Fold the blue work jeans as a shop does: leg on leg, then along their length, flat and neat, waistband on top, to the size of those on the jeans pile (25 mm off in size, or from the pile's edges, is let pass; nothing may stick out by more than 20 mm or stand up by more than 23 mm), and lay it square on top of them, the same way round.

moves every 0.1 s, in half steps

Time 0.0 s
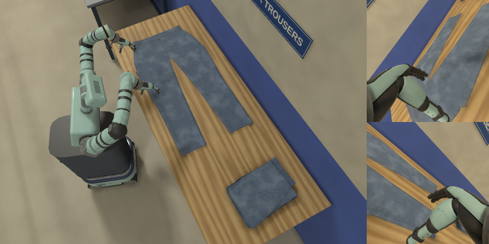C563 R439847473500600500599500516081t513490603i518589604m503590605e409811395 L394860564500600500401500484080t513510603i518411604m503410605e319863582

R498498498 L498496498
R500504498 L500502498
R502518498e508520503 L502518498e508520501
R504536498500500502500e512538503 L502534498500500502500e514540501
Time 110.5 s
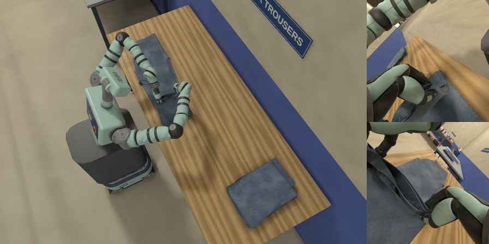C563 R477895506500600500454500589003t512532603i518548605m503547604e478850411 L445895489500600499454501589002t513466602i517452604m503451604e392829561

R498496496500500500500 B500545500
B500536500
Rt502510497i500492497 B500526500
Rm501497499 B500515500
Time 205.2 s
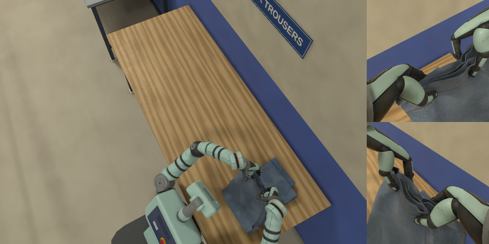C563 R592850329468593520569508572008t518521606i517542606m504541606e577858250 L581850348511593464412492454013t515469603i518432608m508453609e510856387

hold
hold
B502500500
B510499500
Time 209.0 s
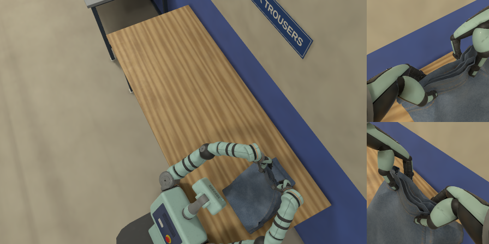C563 R609853338462591514568518571008t518521606i517542606m504541606e585859268 L598853357503591459413482454013t515469603i518432608m508453609e522857383

R517500512496500504500 L519502514498500504500
R515500510496500504500 L515502512498500504500
R511502509496500502500e492506543 L509502511
Re497510528 L501500506
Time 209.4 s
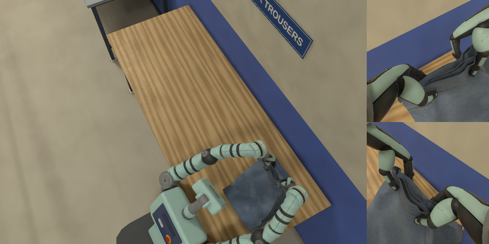C563 R614854340459591511567522571008t518521606i517542606m504541606e583859276 L602854360499591458413478455013t515469603i518432608m508453609e525857376

L496498502500498500500
R496496498
hold
hold
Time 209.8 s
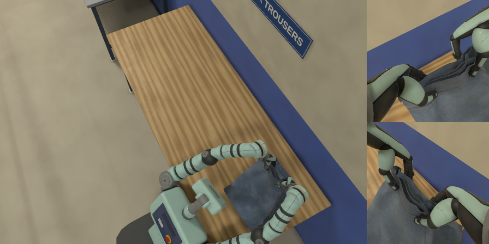C563 R614854341459591511567522571008t518521606i517542606m504541606e582859277 L602854360499591458414478455013t515469603i518432608m508453609e525857376

hold
hold
hold
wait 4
R502506502 L502506504
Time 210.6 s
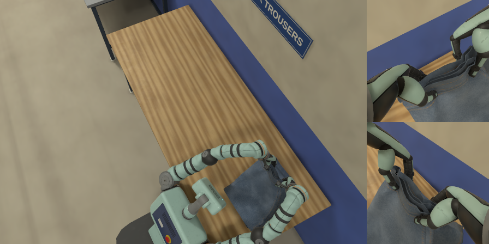C563 R614854341459591511567522571008t518521606i517542606m504541606e582859277 L602854360499591458413478455013t515469603i518432608m508453609e525857376

R510514505 L507516509
R515520508500500500500 L513524511500500498500
R515524510502500498500 L515526512
R517526510 L517528512500500498500
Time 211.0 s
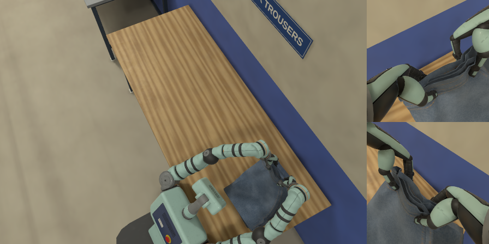C563 R618860343460591512568521571008t518521606i517542606m504541606e585862277 L607860363500591458413479455013t515469603i518432608m508453609e527860378

R519528510502500498500 L519530512502500498500
R521532512 L519532514502500498500
R521534512500500498500 L519534514500500498500
R521534512502500496500 L521536514500500496500
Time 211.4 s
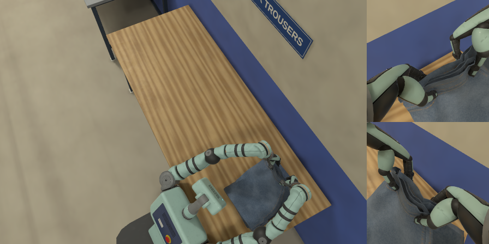C563 R624868346461591513568519571008t518521606i517542606m504541606e587867278 L613868366501591459413481455013t515469603i518432608m508453609e529864380

R521534512 L521536514
R519534510502500498500 L519536514502498496500
R519534510502500498500 L517534514
R519534510502500496500 L517532514500500496500
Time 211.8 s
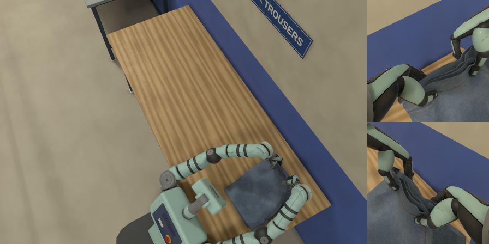C563 R630877349462591514568517571008t518521606i517542606m504541606e590872279 L618877369503592460413483454013t515469603i518432608m508453609e531870383

R517532510 L517532512
R515528508502500498500 L513530509500500498500
R512524505 L511526509502500498500
R510522505 L509520509
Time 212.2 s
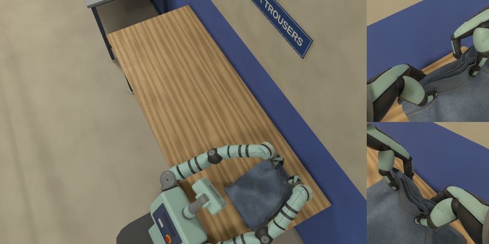C563 R634884352463592516568515571008t518521606i517542606m504541606e591876280 L623884371505592461412485455013t515469603i518432608m508453609e533874383

R508518505500500498500 L505518507500500498500
L500510504
R496500500
hold
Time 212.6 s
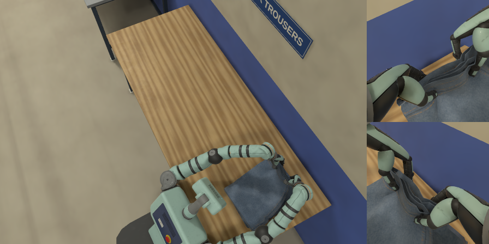C563 R635886352464592516568515571008t518521606i517542606m504541606e592878281 L624886372505592461412486455013t515469603i518432608m508453609e534876384

hold
hold
hold
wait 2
R498500498502500498500 L496500502500500498500
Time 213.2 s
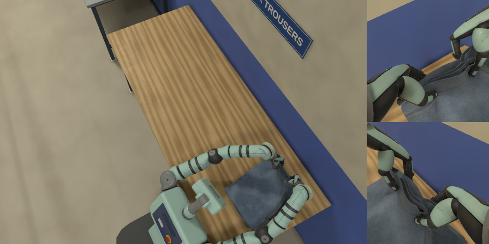C563 R635886352464592516568514571008t518521606i517542606m504541606e592878281 L624886372505592461412486455013t515469603i518432608m508453608e534876384

R502504500 L502504504
R506508503502498498500 L506510505502498496500
R508510503502498496500 L506512505
R508512503502500496500 L505512507502500496500
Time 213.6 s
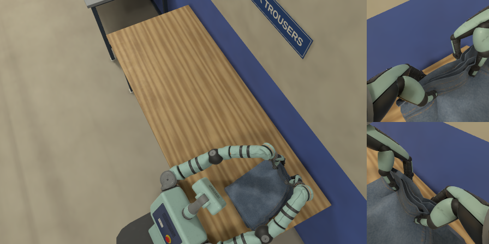C563 R638889354466592517568512572008t518521606i517542606m504541606e592879281 L626889373507592462412488454013t515469603i518432608m508453609e534877384

R508512503502500496500 L507512507502500496500
R510512503504500496500 L507514507502500496500
R510514503 L507514507500500496500
R508512503502500498500 L507512507500500496500
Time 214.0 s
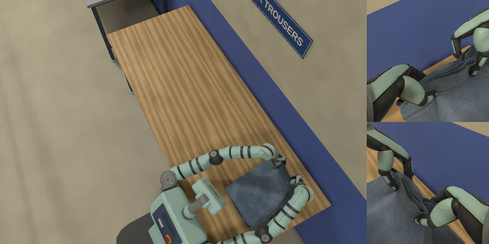C563 R641892355467592519568509572008t518521606i517542606m504541606e593882282 L630893375510592463412491454013t516469603i518432608m508453609e535879383

R508510503502500496500 L506512505502500496500
R506510503502500496500 L504510504502498496500
R502506502 L502506504
R498500500502500498500 L498502502500500498500
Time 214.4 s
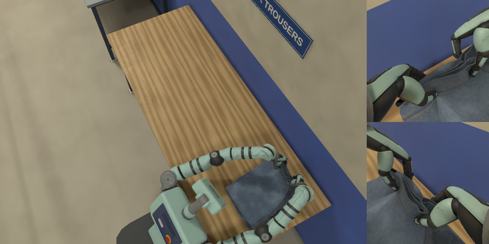C563 R643895356469593521569507572008t518521606i517542606m504541606e593883283 L632895376511593464412493454013t516468603i518432608m508453609e536881383

hold
hold
hold
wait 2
R496504498 L494504501
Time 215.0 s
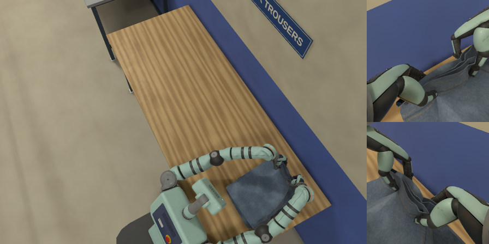C563 R643895356469593521569506572008t518521606i517543606m504541606e593883282 L632895376512593464411494454013t516468603i518432608m508453609e536881383

R496510500 L496510502500500498500
R498514500502500498500 L498516502
R498518498 L496518502500500498500
R498518498 L496518502t500482492
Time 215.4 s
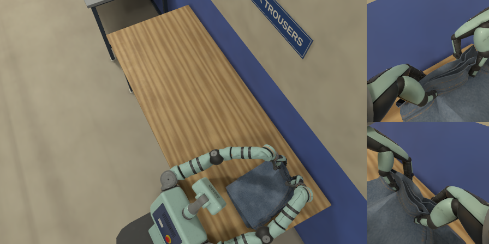C563 R644899356470593522569505572008t518521606i517543606m504541606e595886280 L632899376513593465411495454013t516468603i518432608m508453609e536884386

R498518500 L498518502500500498500
R498514500502500498500 L498516502
R498512500 L496512502
hold
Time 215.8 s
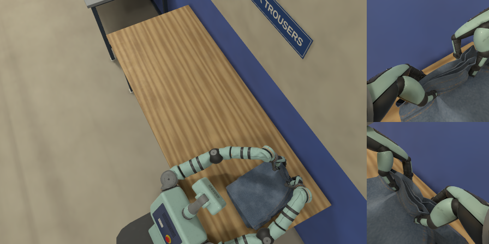C563 R645903357470593523569504572008t518521606i517543606m504541606e596889279 L633903376513593465411496454013t516468603i518432608m508453609e535886388

hold
hold
hold
R496500498t498528490i499485493m500495496 L496498500t499486495i499499500m496514493
Rt496508498i501506501m499513501 Lt498504501i499494499m496499498
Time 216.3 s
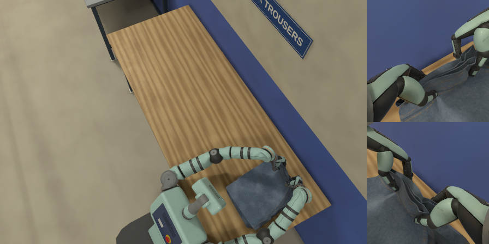C563 R645903357470593523569505572008t518522606i517543606m504541606e596890279 L633904376513593465411495454013t515468603i518432608m507453609e536887388

Rt495485500i501525502m499531501 Lt497526503i500489498m498477500
Rt495476499i501531500m500532500 Lt498533501i500489497m499468497
Rt496473498i500528498m501524499 Lt498531499m500471496
Rt498485498i499524494m501514498 L494496497502500498500t500515498
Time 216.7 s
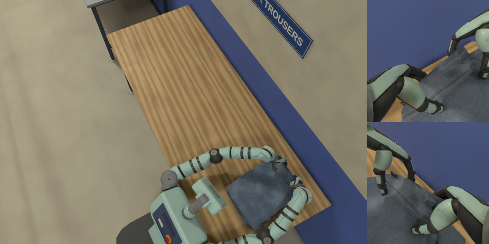C563 R645904357470593523569504572059t513502605i518574607m503574607e596890278 L633904377513593465411495454062t513498605i518421606m504424606e536887388

Rt500495499i499515495 Lt500505500m500495499
Ri500503499m500503499
R496498500500500498500t500501500i500495502 Lt500499500
R498498502502500496500 L498496502500500498500m500501500
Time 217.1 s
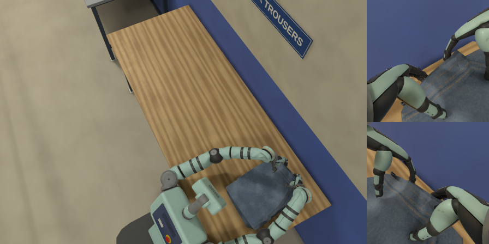C563 R645904357471593523569504572073t513497604i517584604m504581605e596890278 L633904376514593466411496454071t513503605i518419605m504419605e535887388

R498496502 L502496502500500496500
R500496502502500498500 L502496502502500496500
R500496504502500496500 L500496504502500496500
R498496504502500496500 L500496502502500496500
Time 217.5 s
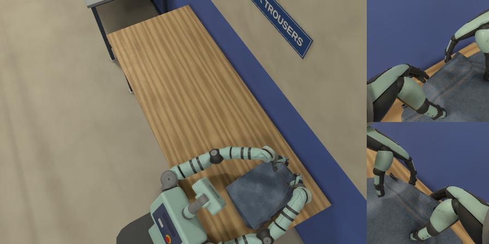C563 R646903358473593525569501572070t512498604i517581605m504581605e596890279 L635903377516593467411499454070t513502604i518419605m504419605e536887388

R498496502504500496500 L502496502502500496500
R500496502 L502496502500500496500
R500496502502500498500 L500498502500498496500
R500496504502500496500 L500498502502498496500
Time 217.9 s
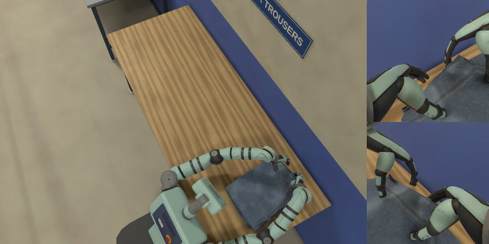C563 R647903359474593527569498572070t512498604i517581605m504581605e596890279 L636903378519593468411502454070t513502604i518419605m504419605e536887387

R500496504502500496500 L500496502502500496500
R498496504504500496500 L502496502503500494500
R498496504504500496500 L502496502
R500496502 L500496502502500496500
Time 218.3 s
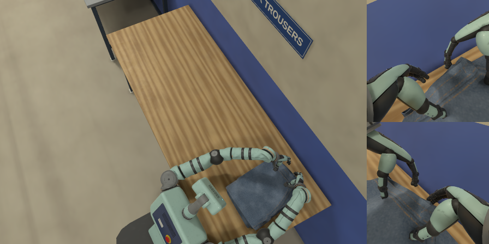C563 R648903360477593529569495572070t512498604i517581605m504581605e596891279 L638903379522593469412505454070t513502604i518419605m504419605e536887386

R500496502502500496500 L500496500
R498496504504500496500 L500498502500500496500
R500496502 L500498502502500496500
R500496504502500496500 L500498504502500496500
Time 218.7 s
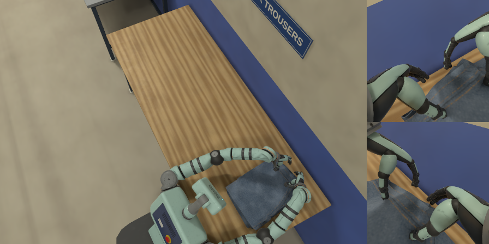C563 R649903361478592531569492572070t512498604i517581605m504581605e596891279 L640903379524593471412508454070t513502604i518419605m504419605e537887386

R498496504502500496500 L500496502501500494500
R498496502502500496500 L500496502502500496500
R500496502504500496500 L502496502502500496500
R500496502 L500496500502500496500
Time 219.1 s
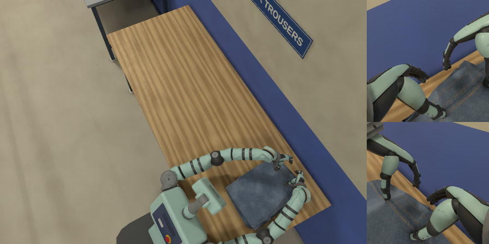C563 R649903362481592533568488572070t512498604i517581605m504581605e596892279 L641903380527592472412511454070t513502604i518419605m504419605e537887385

R498498502502500498500 L498498502
L496498502500500498500
hold
hold
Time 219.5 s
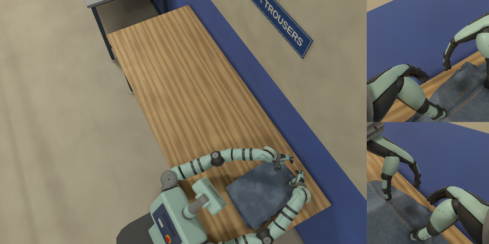C563 R650903363481592534568487572071t512498604i517581605m504581605e596892279 L642903381528592473412513454070t513502604i518419605m504419605e537887384

hold
Rt501501501
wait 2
R496496500 L490498497
Rt500501500
hold
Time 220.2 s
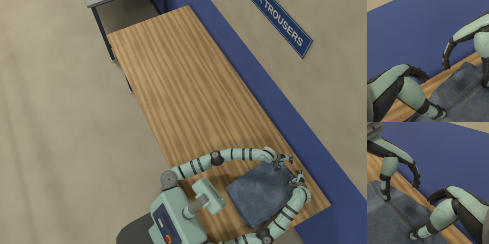C563 R650903363481592534568487572070t513498605i517581605m504581605e596892280 L642903380528592473412513454070t513502604i518419605m504419605e537888385

hold
R496492498502500498500 L496492502500500498500
R498486500502500496500 L496490502500500496500
R502482500502500496500 L496488502502500496500
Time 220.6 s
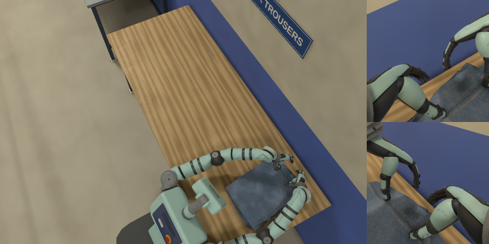C563 R650902363482592535568486572070t513498605i517581605m504581605e596892280 L642902381529592473412514454070t513502604i518419605m504419605e537887385

R502482502504500496500 L498488504503500494500
R504484502504500496500t500499500 L500490502503500494500
R506486503505502494500 L500494504503500494500
R507488507505500494500 L502494504503500492500
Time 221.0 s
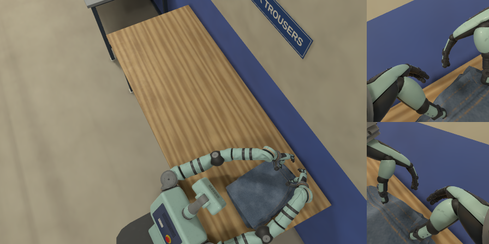C563 R653899364485591538568482571070t513498605i517581605m504581605e595890282 L643900382532591475413518455070t513502604i518419605m504419605e537887385

R509490507505500494500 L502496504505500492500
R509492507507500495500 L501498506505500494500
R510496505507500495500 L501498506503500494500
R506504505505502494500t500501500 L502500504503500494500
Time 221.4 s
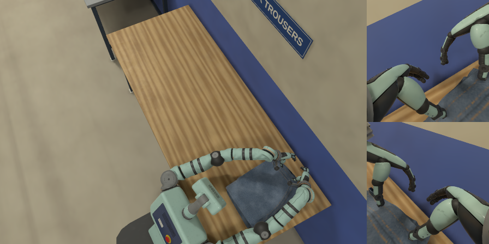C563 R656898366488590542567476571071t513497605i517581605m504581605e593888287 L645900383537590477414524455070t513502604i518419605m504419605e537888385

R502510502 L500506504503500494500
R500516500502500496500 L498510502
R496518500 L496510502500500496500
R496514498502500498500 L496508500
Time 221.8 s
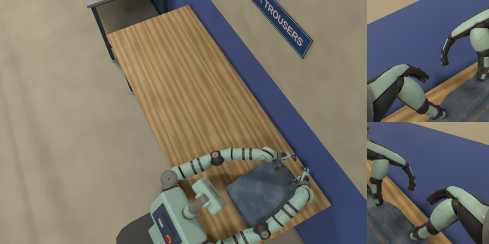C563 R658901367490590543566474570070t513498605i517581605m504581605e594891286 L647902384539589478414527456070t513502604i518419605m504419605e537890386

R496510498 L496506500
R494510497 L494506499
R494508499 L494506499
R496506500t499501499 L496504500
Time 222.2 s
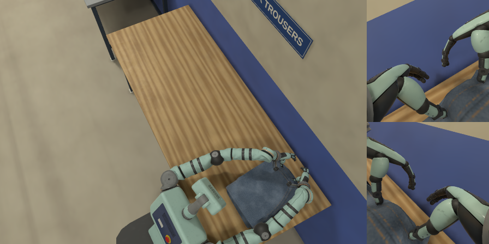C563 R658903367490589544566473570070t514498605i517581605m504581605e594893286 L647904384540589478415527456070t513502604i518419605m504419605e537891387

R494506499 L496504500
Rt498500499
Rt498500500
Lt498499500
hold
Rt497500500
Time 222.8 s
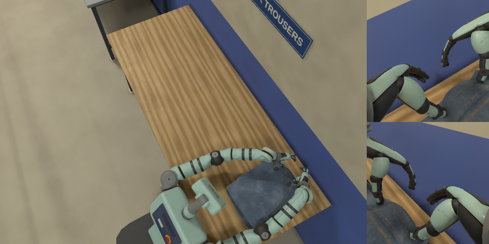C563 R658904367490589544566473570070t513498604i517581605m504581605e594893286 L647904384539589478414527456070t513502604i518419605m504419605e537891386

Lt497500500
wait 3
Rt497499501
Lt497500500
hold
hold
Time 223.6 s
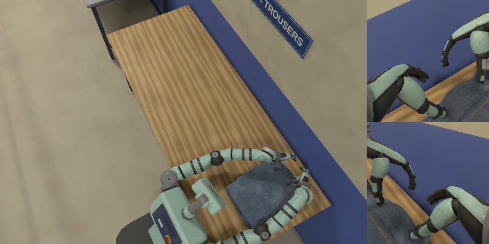C563 R658904367490589544566473570070t513499606i517581605m504581605e594893286 L647904384539589478414527456070t513502605i518419605m504419605e537891386

R496490498t498499499 L494490499t496500500
R494480495 L494480499
R493474493500500500500 L492474501500500500500
R491472489 L488474503
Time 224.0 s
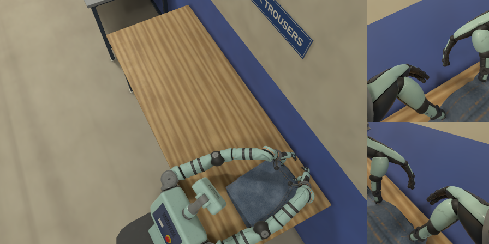C563 R659900367490590543566474570071t511498605i517581605m504581605e593890287 L647901385539589478414526456070t510502604i518419605m504419605e537889385

R490474483498500502500t500500499 L481476504500500502500t501500500
R490480477496500504500t501500500 L477480508500500504500t503500500
R489484471496500504500 L475486512498500504500e492492515
R489490465t501500500 L471490513498500504500
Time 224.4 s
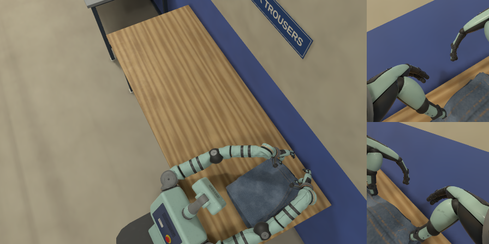C563 R658896362488590541567477571071t512498604i517581605m504581605e593887286 L643898387537590477414524455070t512502605i518419605m504419605e536886388

R494496463498500502500e516506465 L470492515498500504500
R495496465498500504500 L470496515498500504500
R495498465 L472500515498500504500
R495502467498500502500 L474504516
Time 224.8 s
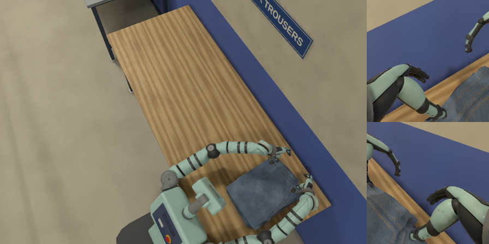C563 R658896354487591540568479571070t512498604i517581605m504581605e597889276 L638897390535591476413521455070t512502604i518419605m504419605e532886396

R497504470 L477506512
R496504476 L479506510500500502500
R495500485 L485502507
hold
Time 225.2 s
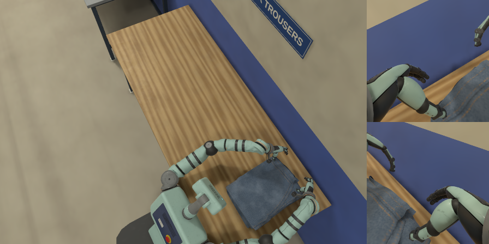C563 R658897350486591539568480571070t512498604i517581605m504581605e598891271 L635899392534591476413520455070t512502604i518419605m504419605e529888401

hold
R496498500
hold
hold
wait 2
